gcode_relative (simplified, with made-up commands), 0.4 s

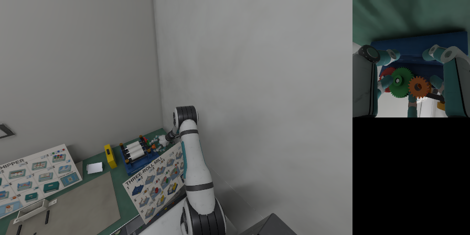R 672 -83 93, 44 57 -69, -37 82 44, 78, tips 0 -44 147, 42 -13 147, 26 36 146, -28 44 148, -42 -13 147. Base. Camera 16 140 905, 67 -44 -60, -55 -83 0

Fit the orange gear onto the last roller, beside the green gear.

G91 G1 X-0.6 Y-8.8 Z1.4 A0.0 B0.0 C0.0 S66.5
M100 (thumb) 0.0 3.1 -0.3
M100 (index) -3.6 0.4 0.1
M100 (middle) -2.5 -2.3 -0.2
M100 (ring) -5.6 13.4 2.0
M100 (little) 3.7 1.4 0.1
